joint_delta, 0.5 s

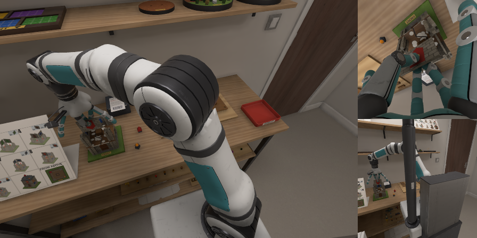R joints -41 22 85 -3 69 40, 510 378 226, 9 1 -100, 99 4 9, 2, tips 0 -8 146, 93 -31 143, 6 7 148, -6 7 148, -94 -31 143. Torso joints 624. Base. Head -18 49. Camera 16 165 716, 62 -20 -76, -30 -95 0

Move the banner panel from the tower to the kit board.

R533496498503504466498t500508494i496502501m493491493r508489493l504502502 B500500500 E501500
